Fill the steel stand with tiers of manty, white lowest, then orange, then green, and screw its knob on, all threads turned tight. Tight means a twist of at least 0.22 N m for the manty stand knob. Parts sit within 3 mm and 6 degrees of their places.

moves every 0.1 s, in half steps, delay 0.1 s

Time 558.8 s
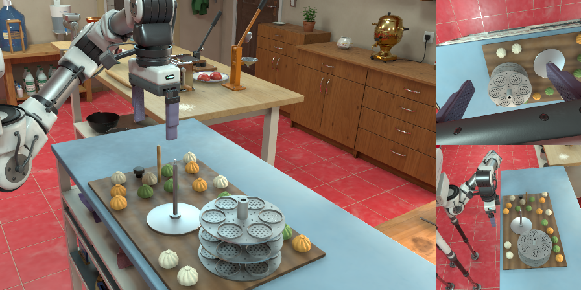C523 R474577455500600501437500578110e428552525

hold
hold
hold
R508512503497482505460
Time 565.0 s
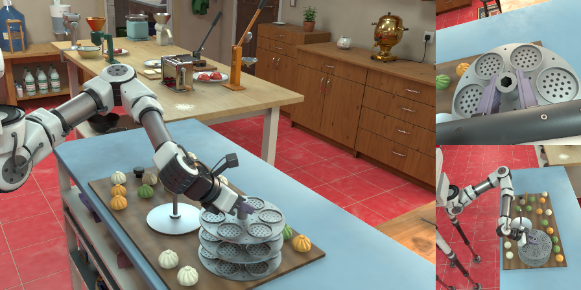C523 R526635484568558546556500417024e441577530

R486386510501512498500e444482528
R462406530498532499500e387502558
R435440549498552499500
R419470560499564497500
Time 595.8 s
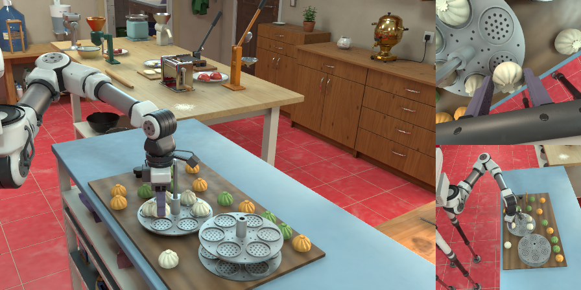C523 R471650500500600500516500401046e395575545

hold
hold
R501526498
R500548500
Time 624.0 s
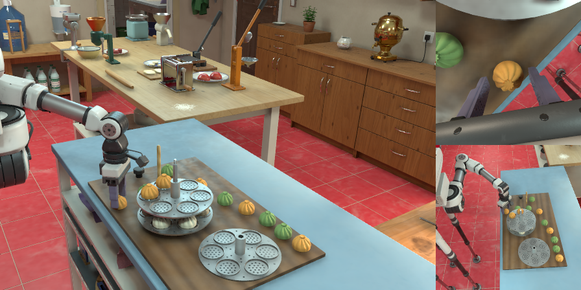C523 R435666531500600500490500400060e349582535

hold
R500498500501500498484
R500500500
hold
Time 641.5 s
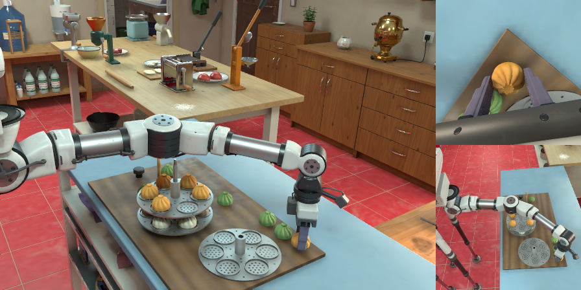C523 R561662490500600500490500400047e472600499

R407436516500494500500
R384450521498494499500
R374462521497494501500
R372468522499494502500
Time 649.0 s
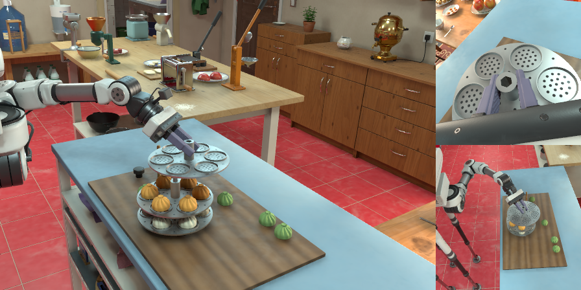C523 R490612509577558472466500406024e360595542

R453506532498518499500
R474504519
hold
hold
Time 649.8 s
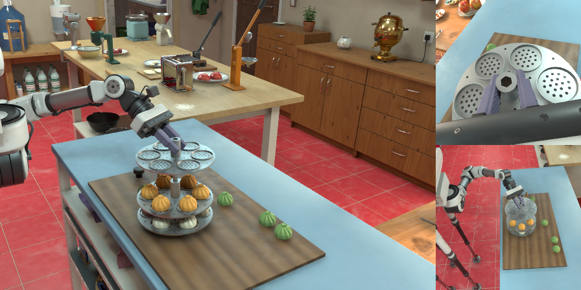C523 R482615514573559464455501411024e354608540

R500530500
R500528500
R498530499
R501542498
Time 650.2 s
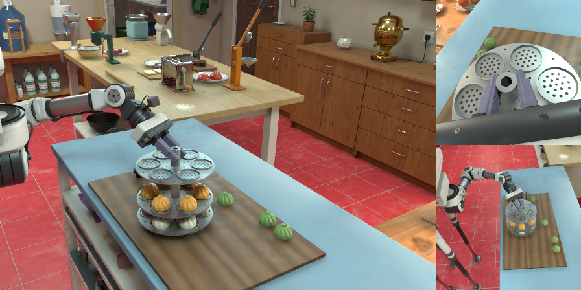C523 R482622515572559465456501410024e353610539

R501550498
R501544498
R502534497500502500536
R502518497
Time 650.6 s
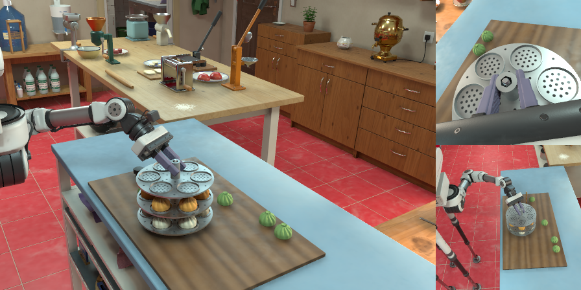C523 R482631515573559465456501410024e351615537

hold
hold
hold
hold
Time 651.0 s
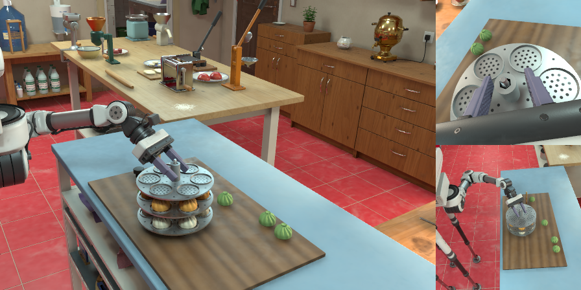C523 R482633514572559465455501411055e352617537

hold
hold
R479482515501500503500
R459468531503500507500
R455470559512504522500
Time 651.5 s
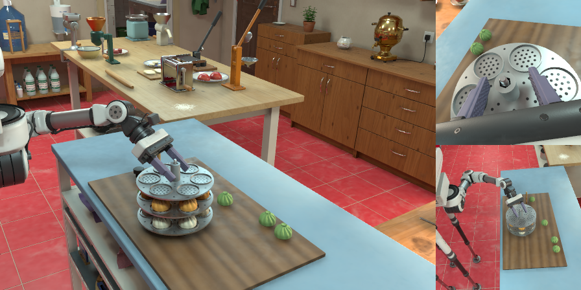C523 R481632515572560465455501411060e351616537

R467482581522508540500
R482492595529510552500
R492500597531512556500
R495504597533512557500
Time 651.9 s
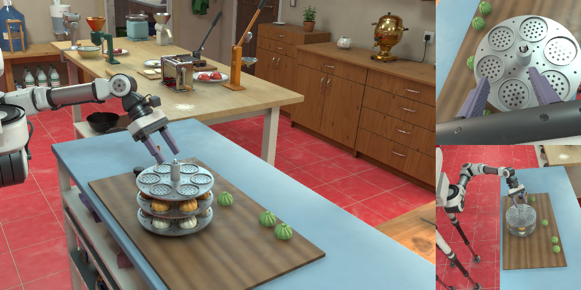C523 R473627531553580471451501413060e354599540

R494510598535510556500
R493534593536510552500
R494562584532510547500
R495592559524506532500
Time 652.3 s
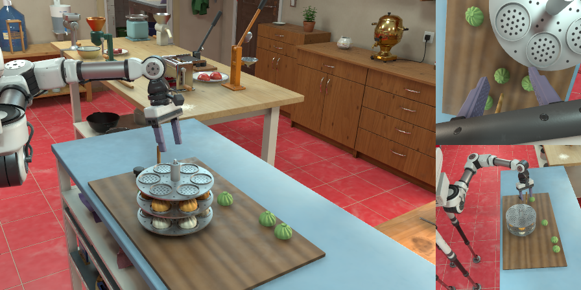C523 R472629550516598489444500417060e373580544

R499606531514502519500
R498598511
R501572503
R500538500
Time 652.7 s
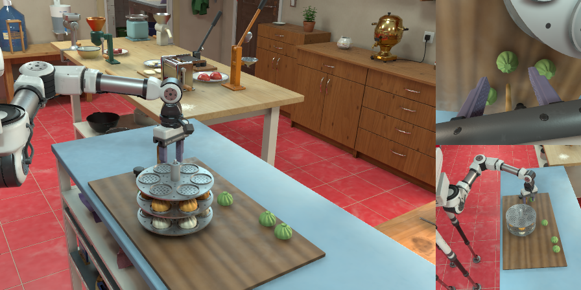C523 R471649559500600500442499419060e383583546

R501512498
hold
hold
R498530503500502500500
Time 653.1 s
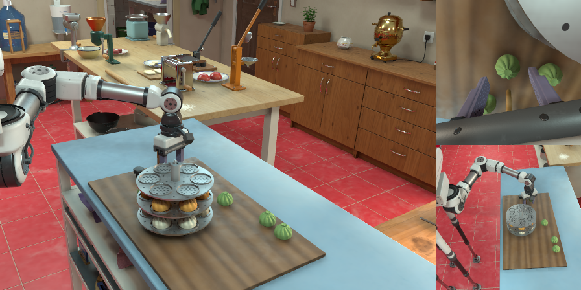C523 R471653559500600500442500418060e383585547

R496558507
R498562506
R500548500500500500484
R501526498
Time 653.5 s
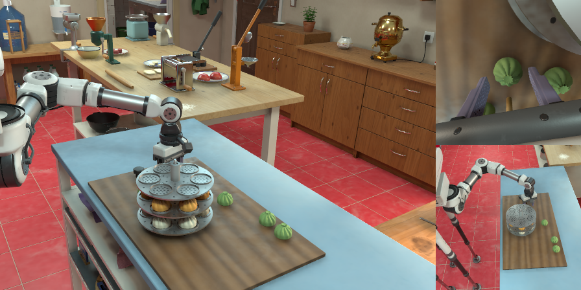C523 R471663560500600500441500419060e383590547

R500510500
hold
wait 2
R500500500500500500497
hold
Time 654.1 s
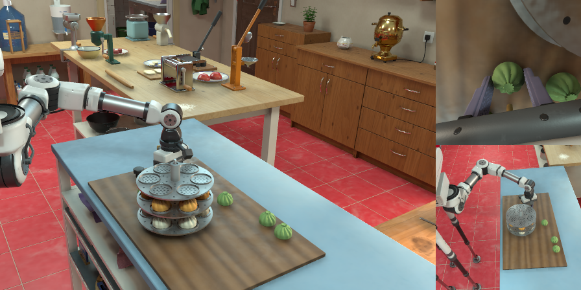C523 R471666560500600500441500419047e383591547

hold
R499470509
R496436517
R493404519500496500500
R489388510500494500500
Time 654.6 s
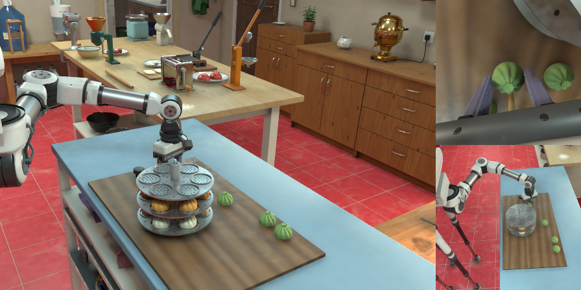C523 R470657562500600500441500419047e383588547

R482388479500488500500
R476398444500480500500
R473412421500474500500
R474422407500472500500e469464482
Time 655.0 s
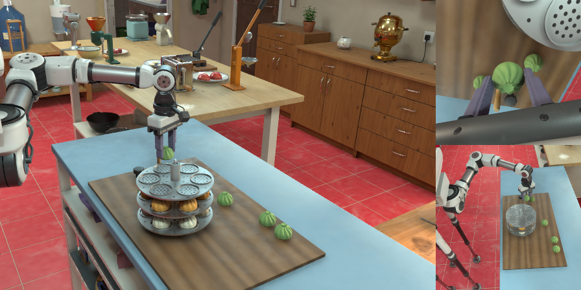C523 R466635555500600500451500413047e378576544

R481434397499470502500e479482489
R489448388499468502500e494482491
R500466381499466502500e514492500
R512482377499464502500e532496506
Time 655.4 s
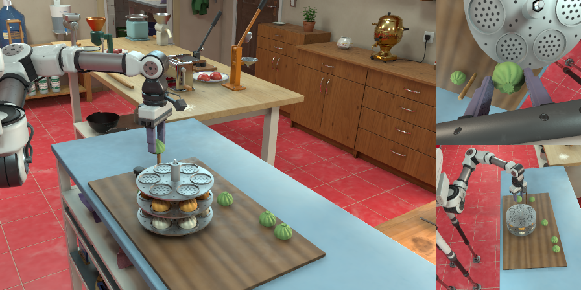C523 R463622533500600501471501404047e373569541

R526502379497464501500e555512514
R531514385498466499500e567504510
R528518404498472499500e565502506
R521512430499480502500e558514509
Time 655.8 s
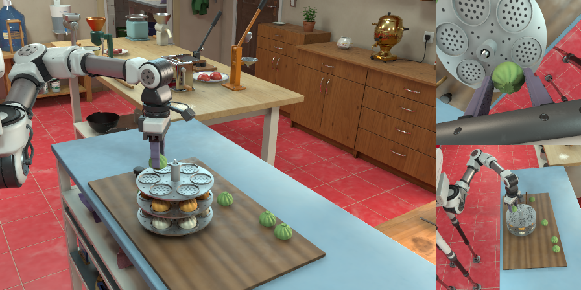C523 R468623508500600501496501400047e383570542

R510508462499488502500e537522509
hold
R501500498
hold
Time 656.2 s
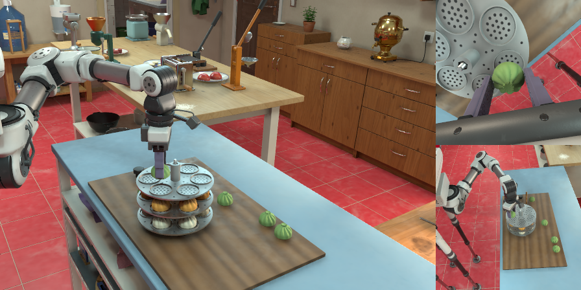C523 R471624501500600500503500400047e392572544

R500504500
R500524500
R501544498
R501548498
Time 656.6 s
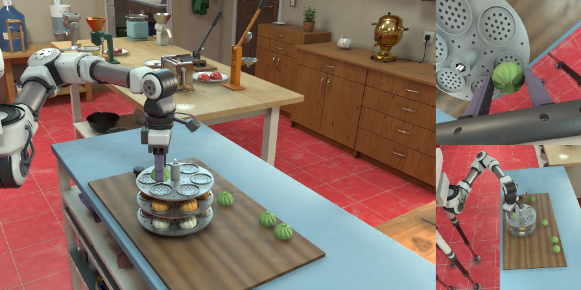C523 R471627501500600500503500400047e392572544

R500538500500500500513
R500522500
hold
hold
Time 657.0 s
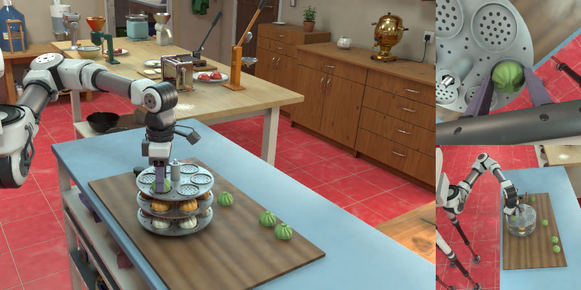C523 R471634501500600500503500400049e392576545

hold
hold
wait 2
R506468499
R519440500
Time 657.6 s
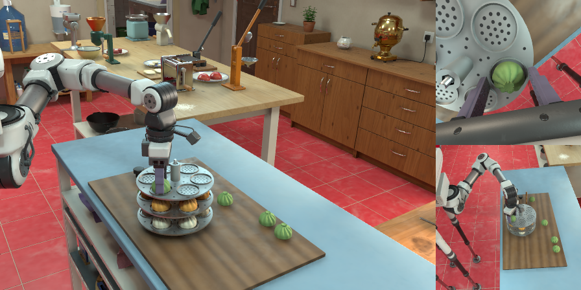C523 R471634501500600500503500400060e392576545

R555446500
R593472500
R614504500
R620530499
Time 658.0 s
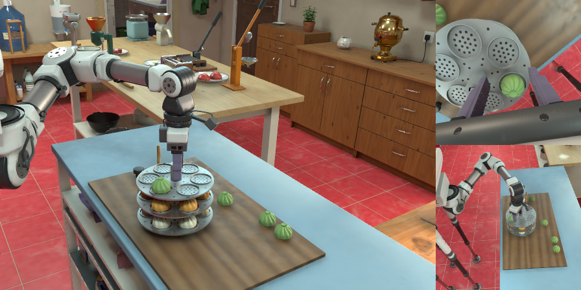C523 R485624501500600500503500400060e402571543

R620546499
R617554499
R614558500
R614558500
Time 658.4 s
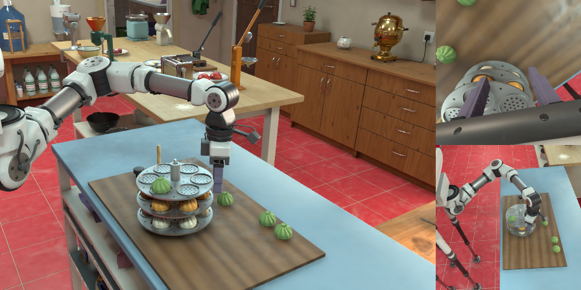C523 R509633501499600500503500400060e425575538

R615558498
R615560498
R614560500
R610556502
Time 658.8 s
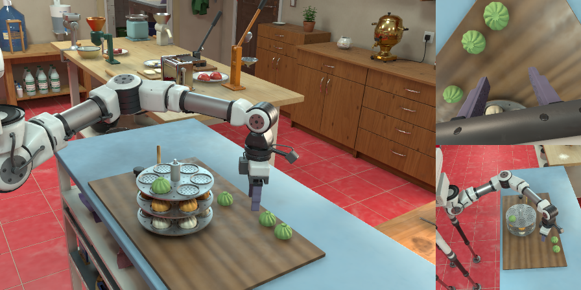C523 R534645501499600499503499400060e445584529

R592546502
R567536500503500499500
R537520502
R513510501
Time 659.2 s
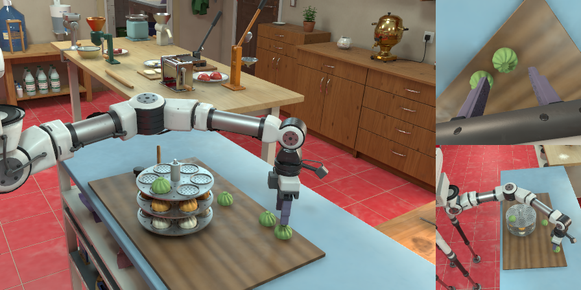C523 R551653501499600500503500400060e461592515

hold
hold
R502528504
R503556507
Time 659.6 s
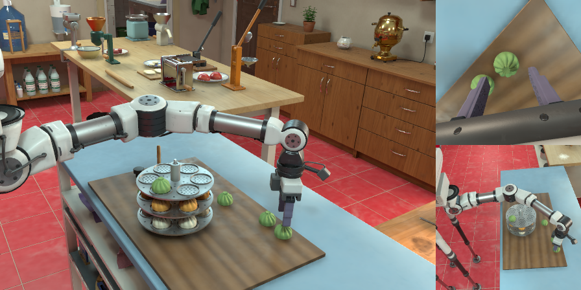C523 R552654501500600500503500400060e463593513

R502564504
R502548501
R498526499
hold
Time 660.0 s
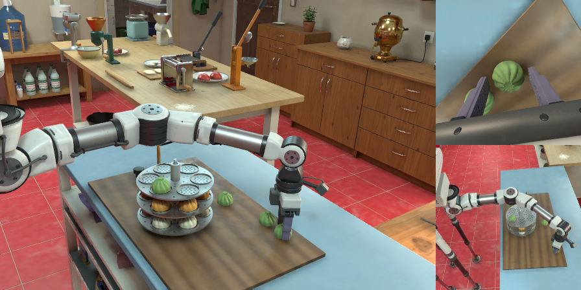C523 R552665502500600500504500400060e463598513

R500500500
R500500500500502500484
hold
hold
